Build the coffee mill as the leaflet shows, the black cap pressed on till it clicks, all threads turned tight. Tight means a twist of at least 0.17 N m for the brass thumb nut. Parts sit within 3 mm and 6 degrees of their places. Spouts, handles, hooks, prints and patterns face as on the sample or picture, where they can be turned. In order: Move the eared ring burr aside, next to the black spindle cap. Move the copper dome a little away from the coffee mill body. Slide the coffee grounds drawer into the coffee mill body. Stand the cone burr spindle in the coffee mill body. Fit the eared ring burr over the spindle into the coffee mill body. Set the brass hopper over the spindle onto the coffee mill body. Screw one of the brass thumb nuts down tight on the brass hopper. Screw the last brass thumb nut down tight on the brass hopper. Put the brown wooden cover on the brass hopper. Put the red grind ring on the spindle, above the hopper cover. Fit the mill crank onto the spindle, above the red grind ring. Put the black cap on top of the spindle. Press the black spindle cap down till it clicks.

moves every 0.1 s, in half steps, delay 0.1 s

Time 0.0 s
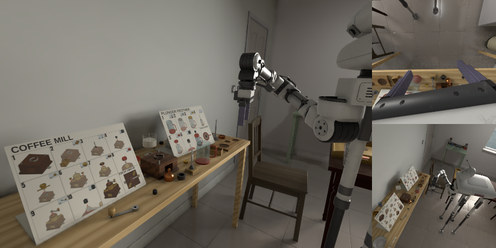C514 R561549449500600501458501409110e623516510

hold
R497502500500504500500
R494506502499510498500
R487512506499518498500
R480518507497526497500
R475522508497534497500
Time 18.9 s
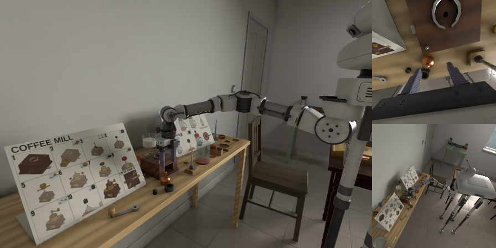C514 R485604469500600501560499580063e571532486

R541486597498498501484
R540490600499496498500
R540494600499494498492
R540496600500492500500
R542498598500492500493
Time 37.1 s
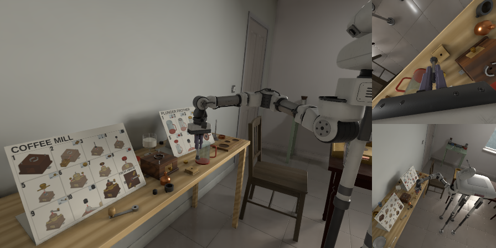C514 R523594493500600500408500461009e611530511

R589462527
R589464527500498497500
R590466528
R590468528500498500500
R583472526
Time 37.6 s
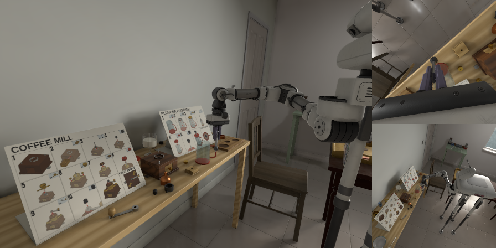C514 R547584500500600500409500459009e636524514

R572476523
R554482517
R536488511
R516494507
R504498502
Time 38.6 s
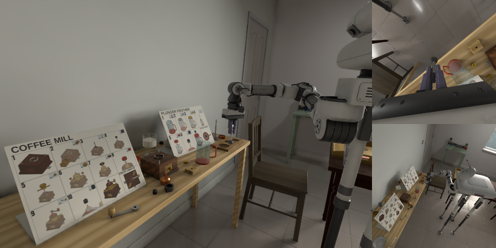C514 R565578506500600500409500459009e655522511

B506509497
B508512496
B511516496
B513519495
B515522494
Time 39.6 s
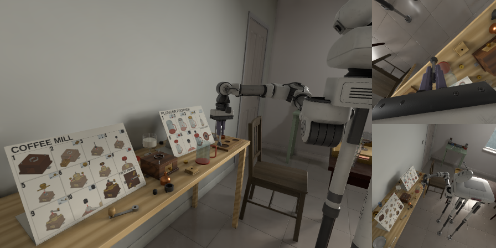C514 R547578498500600500407500462009e639523500

B525538490
B526540490
B528541489
B529542488
B529543488
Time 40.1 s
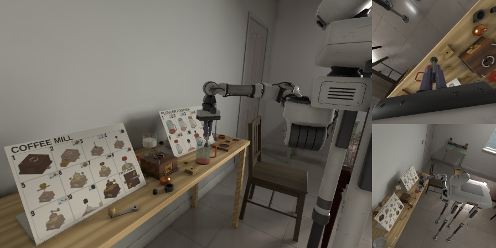C514 R529578490500600500406500466009e621522490

B529544488
B530544488
B530544488
B530544489
B530544489
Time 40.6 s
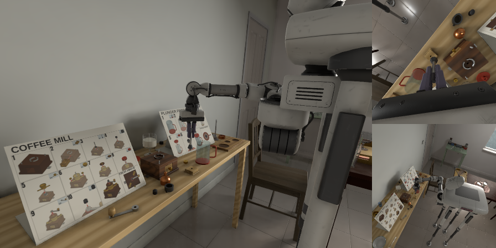C514 R506578482500600500404500471009e596522476

B529543488
B528542488
B527541489
B527539490
B526537490
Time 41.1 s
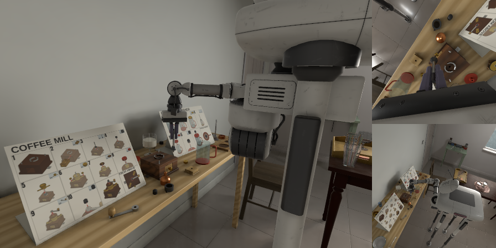C514 R488578477500600500403500475009e580522468

B524536490
B522534491
B520531492
B519527493
B517525493
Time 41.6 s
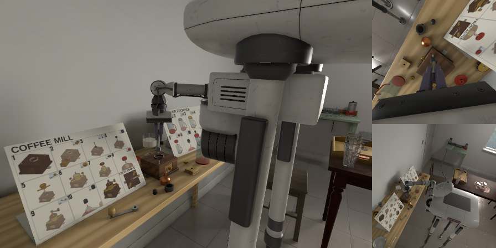C514 R472578472500600500402500478009e563522460

B515522494
B512519495
B510515496
B508512496
B506509497
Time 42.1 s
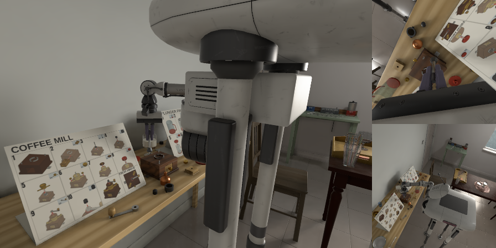C514 R462578470500600500402500480009e552522456

B503505499
hold
hold
hold
hold
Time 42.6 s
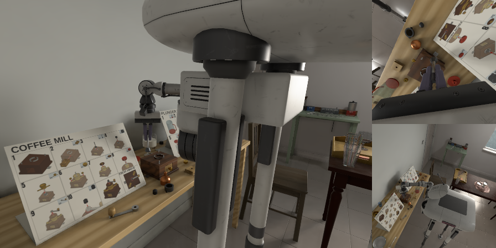C514 R461578470500600500402500480009e550522455

R507500515500502500500
R516502534500506500500
R528506558500512500500
R537512577500516500500
R536530579500516500500
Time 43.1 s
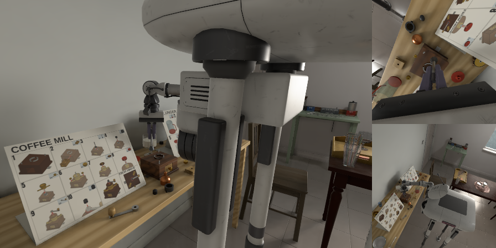C514 R465579479500600500401500486009e552524454

R529546568502516499500
R518548540502512499500
R507538515
R501520502
R499508498
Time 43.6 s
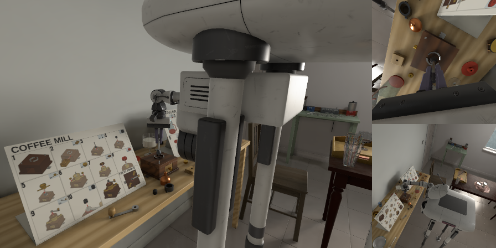C514 R471589491500600500400500496009e553529455

hold
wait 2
R500502500
R501506502
R501508502
R501508502
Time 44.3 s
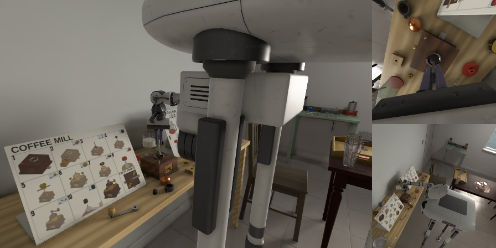C514 R471591491500600500400500496009e553530455

R500508500
R500508500
R500510500
R500512500
R499512498498500501500
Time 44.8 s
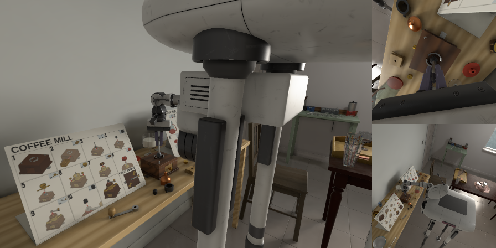C514 R471593491500600500400500496009e554531455

R499508498
hold
R499502498
hold
hold
R499502498498500501517
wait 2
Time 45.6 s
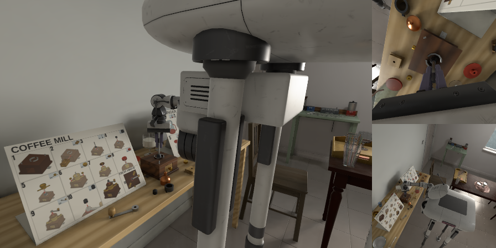C514 R471595491500600500400500496009e554532455

hold
hold
R501500502500500500500
hold
hold
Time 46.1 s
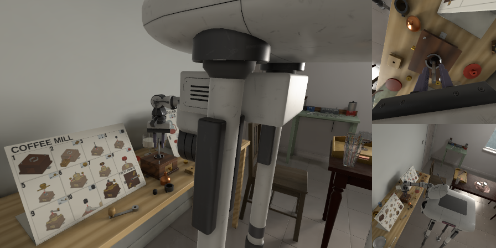C514 R471595491500600500400500496026e554533455

hold
R500484500
R500464500
R500444500
R500434497
R504444486497496500500
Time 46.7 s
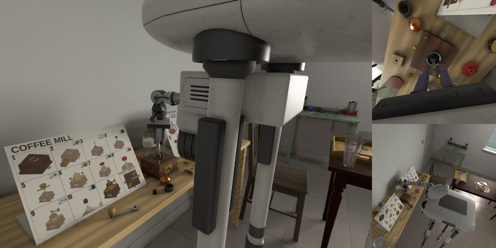C514 R471588491500600500400500496026e554529455

R508464469492492499500
R514492443487488500500
R522516421485486497500
R527532409482484497500
R530542406479482497511
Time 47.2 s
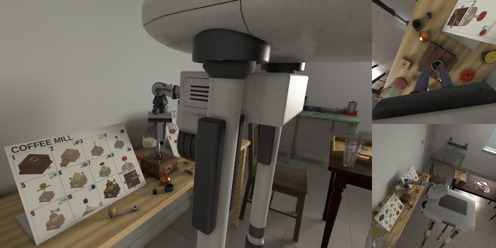C514 R474581479501600492401500488026e558527452

R533554409479480497500
R535564418479480494524
R536570425479482494500
R535574430481482493507
R530576443481482493500
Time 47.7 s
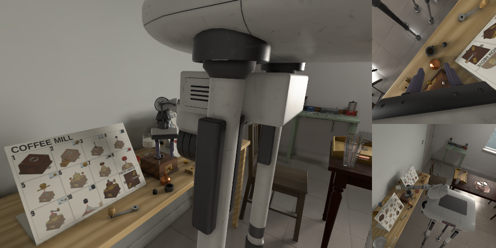C514 R483597456508596474404500471050e566536448

R523574456484484493500
R513560476
R505540490496496498500
R502520499
hold
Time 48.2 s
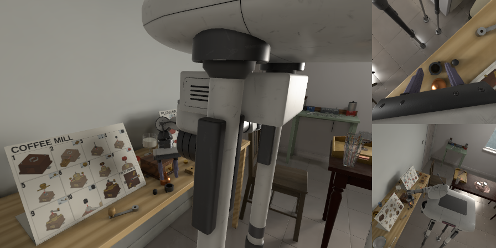C514 R488614446515592464408500460054e566546449

hold
hold
R500510500
R500520500500502500500
R499528498
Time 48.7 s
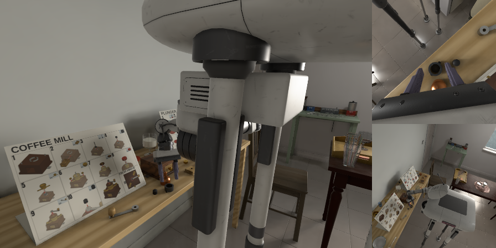C514 R488616446516592464408500460054e566547449

R499532498
R500530500
R500522500
R500512500
hold
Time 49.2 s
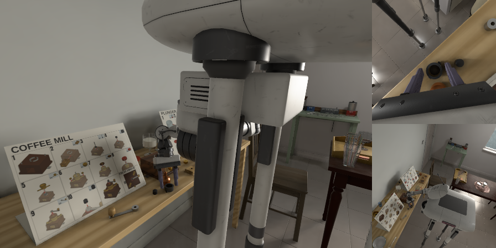C514 R488623446515592464408500461054e566551449

hold
R500500500500500500460
R500500500500500500460
R500500500500500500460
R500500500500500500460
R500500500500500500490
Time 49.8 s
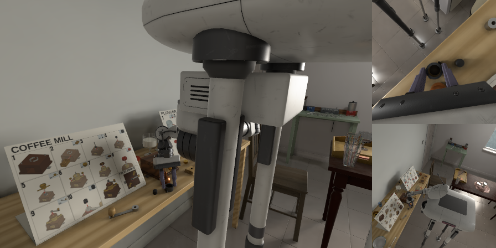C514 R488623446515592464408500461039e566551449

R500500500500500500490
R500500500500500500490
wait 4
R500482500
R500464500500502500500
R498452501500512500500
R498444501500524500500
R498440501500532500500
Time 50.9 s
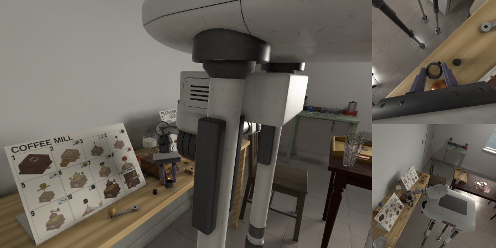C514 R488617446514592463407500464039e567548448

R497440503500536500500
R495442504500536500500
R494442505498536501500
R492442509498538501500
R492444515499538498500
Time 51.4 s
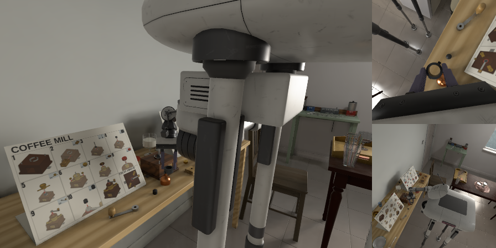C514 R487601447501592461400500496039e572540444

R490444519499536498500
R490446522500536500500
R489450528500538500500e505464488
R486452533500538500500
R486454536500536500500
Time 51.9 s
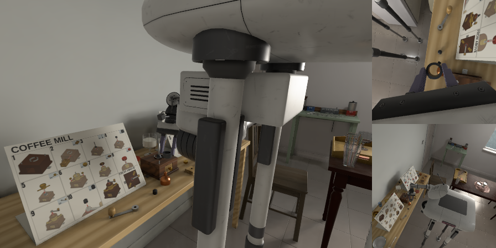C514 R484586452488592463405500531039e575532440

R486456539498536501500
R484456540498538501500
R484458540500538500500
R484462543502536499500
R484466546500536500500
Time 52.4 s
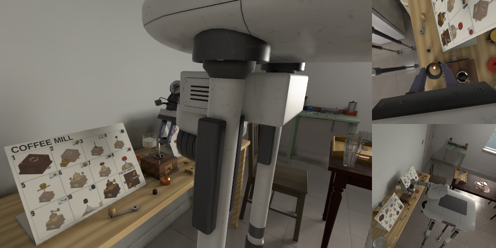C514 R480574463476592469422500562039e574524439

R483472551500538500500
R481480555501538502500
R480490557501536502500
R480502557500536500500e482480507
R480514557500538500500e481482508
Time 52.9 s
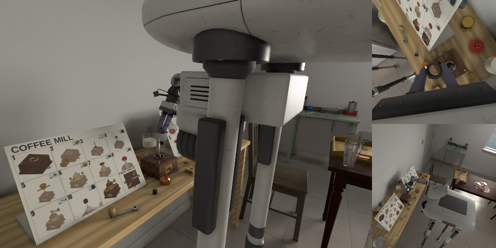C514 R475567477467592480448500585039e571519440

R479522552500538500500e485494510
R482534544500538500500
R486546536500534500500
R493568519500524500500
R498590507500512500500
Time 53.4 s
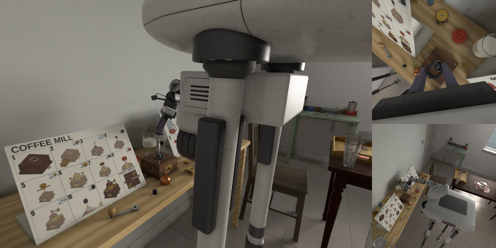C514 R470575490462592492480501598039e566518443

R500596503
R500590500
R499570498503500500500
R500544500
R502520499
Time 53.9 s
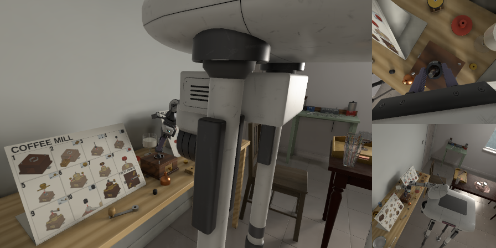C514 R470598491461592494486500599039e567527446

hold
hold
hold
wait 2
R500500500500494500500
R500502500500488500500
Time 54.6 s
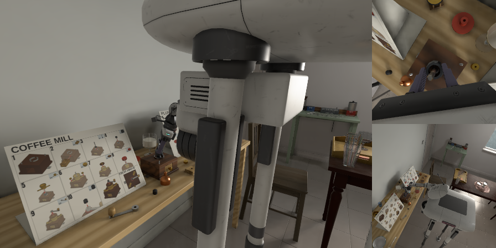C514 R470601491461592495486499599039e567528446

R500502500500480500500
R500502500500474500500
R499502498500468500500
R502502499500466500500
R502504499500464500500
